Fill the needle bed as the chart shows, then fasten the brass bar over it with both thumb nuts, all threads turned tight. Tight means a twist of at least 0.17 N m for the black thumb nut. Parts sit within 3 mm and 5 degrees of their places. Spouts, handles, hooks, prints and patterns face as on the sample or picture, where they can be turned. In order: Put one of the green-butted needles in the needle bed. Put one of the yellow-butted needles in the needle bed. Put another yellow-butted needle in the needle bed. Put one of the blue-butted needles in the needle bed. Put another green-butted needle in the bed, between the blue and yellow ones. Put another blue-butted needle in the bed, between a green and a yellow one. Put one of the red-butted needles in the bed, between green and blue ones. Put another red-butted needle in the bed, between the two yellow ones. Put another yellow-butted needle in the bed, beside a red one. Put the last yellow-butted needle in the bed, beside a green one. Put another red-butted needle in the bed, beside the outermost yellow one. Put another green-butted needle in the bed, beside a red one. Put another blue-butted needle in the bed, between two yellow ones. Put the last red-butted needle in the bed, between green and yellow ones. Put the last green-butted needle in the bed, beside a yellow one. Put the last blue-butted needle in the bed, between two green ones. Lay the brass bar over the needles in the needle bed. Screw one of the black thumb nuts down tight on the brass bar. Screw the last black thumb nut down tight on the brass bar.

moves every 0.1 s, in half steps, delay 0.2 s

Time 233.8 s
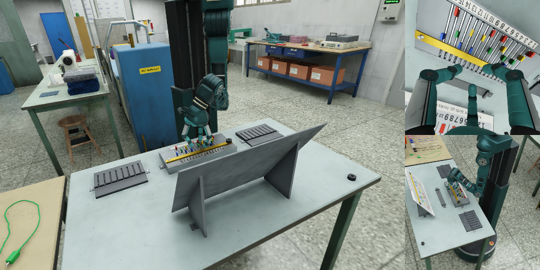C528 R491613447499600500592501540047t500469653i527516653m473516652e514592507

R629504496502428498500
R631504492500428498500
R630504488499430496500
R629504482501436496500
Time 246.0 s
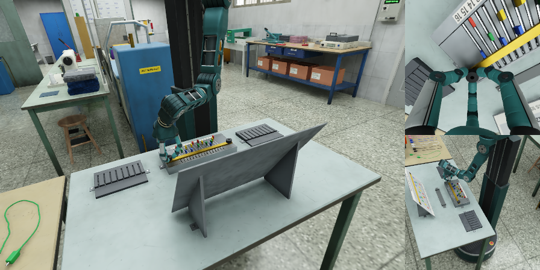C528 R457622436499600500574501433021t500481653i515509652m483510652e502563482

R538504497t500502498i503502500m497502500
R539504489t500503498i504502500
R532502476t500501498i506503500m495503500
R522500465t500500498m497502500
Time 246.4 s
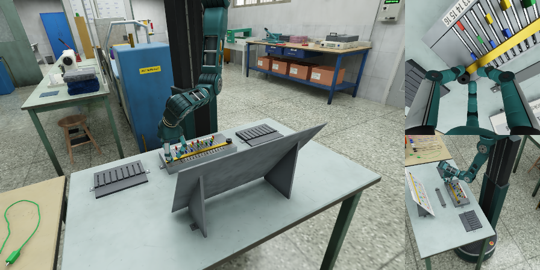C528 R463622436499600501574501433029t500474654i517510652m481511652e504564483

R504498458
R488498458t500498500i502501501m499500501
R472500469
R463502487t500495502
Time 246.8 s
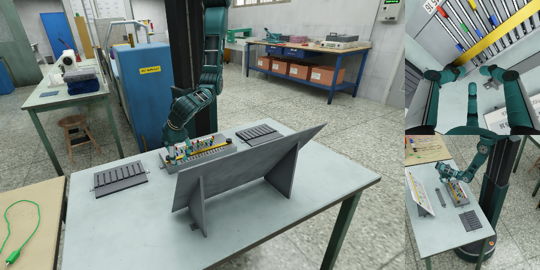C528 R466622429499600500574501433033t500477651i522512652m478513652e504563480

R462500505
R469500520t500494503
R481502530t500494502
R492502534t500495502
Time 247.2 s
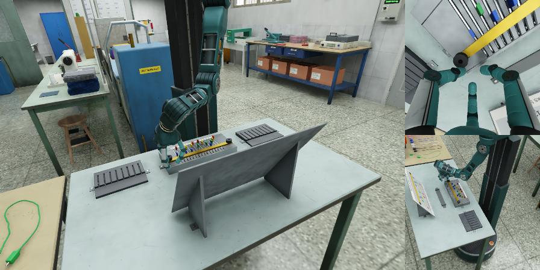C528 R459622427500600500575500433035t500476651i523513653m477513653e501561475

R504500534
R516500530
R524500518t500501500
R530500509t500502499
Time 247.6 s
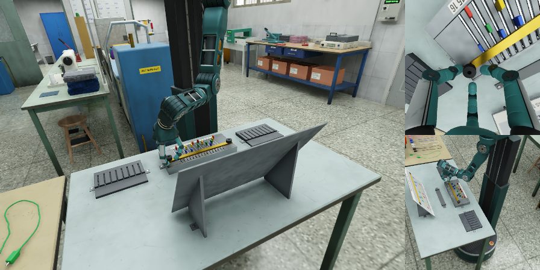C528 R458622434500600500575500433039t500470654i523513653m477513653e501563480

R530500496t500504499
R528502487t500505498
R523500471t500506498
R513500461t500507498
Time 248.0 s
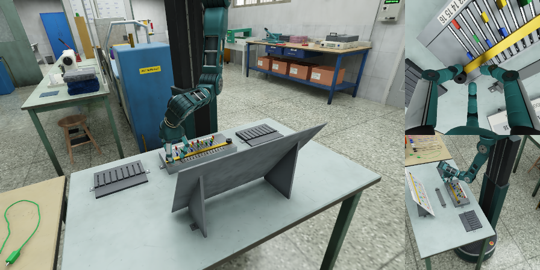C528 R464622435500600500575500433039t500469654i523513653m477513653e504564484

R493498454
R474498460t500503499
R463500478
R461502499t500498501
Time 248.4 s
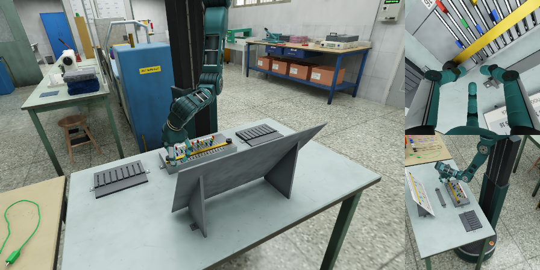C528 R466622428499600500575500433034t500477651i523513653m477513653e504562479

R468500516t500497501
R479500528t500496502
R490500532t500495502
R501502536
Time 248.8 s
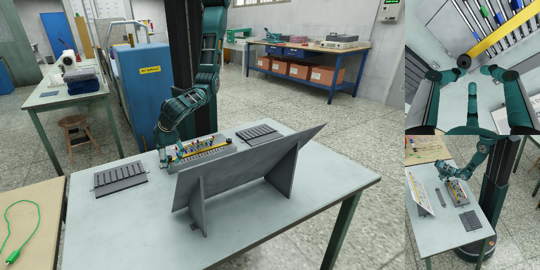C528 R458622428500600499575500434034t500478651i523513653m477513653e500561476

R514502532t500497501
R523500526t500499500
R531500512t500501499
R533500500
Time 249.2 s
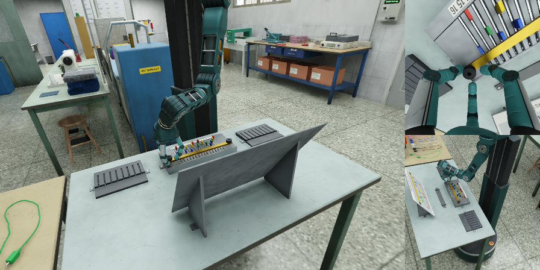C528 R459622434500600500575500434038t500471654i523513653m477513653e502563481

R530500488t500504499
R526500477t500505498
R516500464t500506498
R502500455t500506498
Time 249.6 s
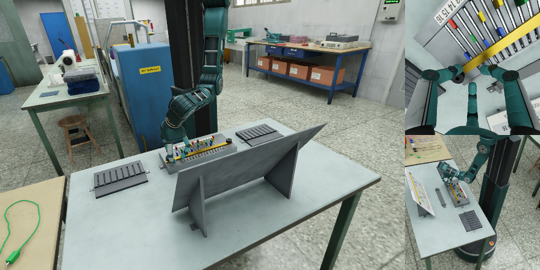C528 R465622435500600500575500433039t500469654i523513653m477513653e504564483

R480498459t500504499
R466500472
R460500491t500498501
R463500511t500497501
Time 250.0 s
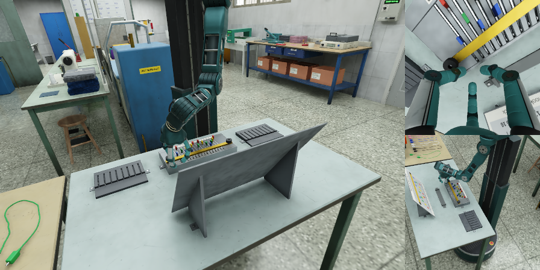C528 R465622427500600500575500433034t500477651i523513653m477513653e503562477

R474500525t500496502
R486500531
R498500533t500495502
R508502533
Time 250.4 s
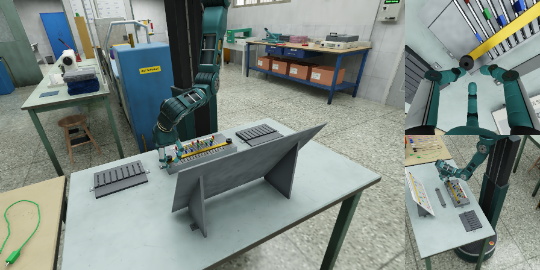C528 R458622429500600499575500434034t500476652i523513653m477513653e500561476

R510502522t500499500
hold
Rt500501499
Rt500502499
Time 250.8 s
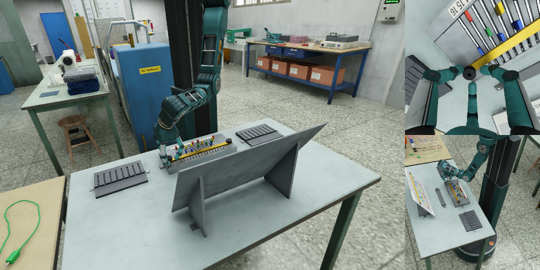C528 R458622434500600500575500434038t500471653i523513653m477513653e502563481

hold
Rt500503499
Rt500503499
R502496500t500503499
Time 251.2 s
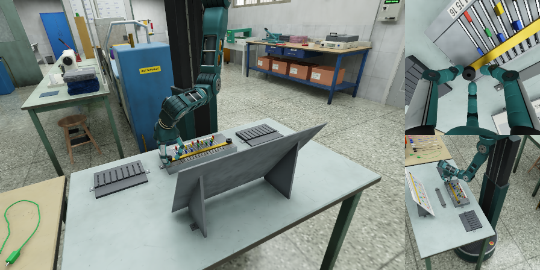C528 R458623434500600500575500434038t500471653i523513653m477513653e502563481

R508496500t500504499
R518498507
R528500507
R532500498t500506498
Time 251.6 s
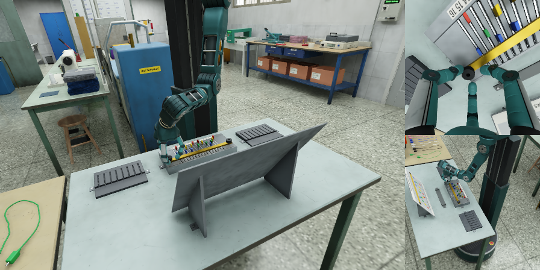C528 R459622434500600500575500433038t500471653i523513653m477513653e502563481

R532500486t500507498
R527500472
R513498463t500507498
R496498456
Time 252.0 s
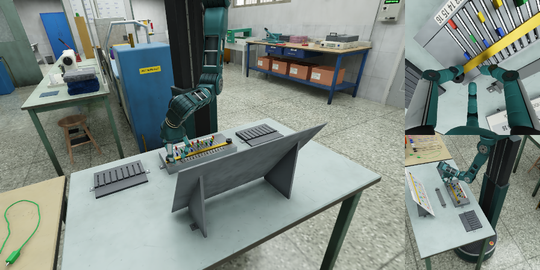C528 R465622435500600500574500433037t500472653i523513653m477513653e504564483

R479500465
R470502481t500498501
R467500498t500496501
R470498514
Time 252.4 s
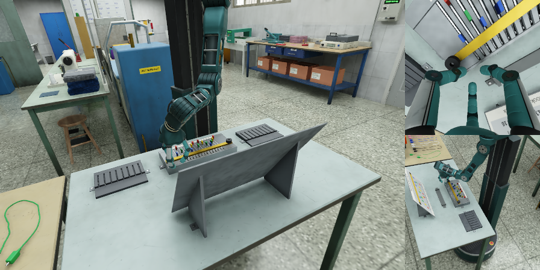C528 R464622427500600500575500434033t500478651i523513653m477513653e503562477

R478500524t500495502
R486502533t500493502
R499502537t500493502
R513502538
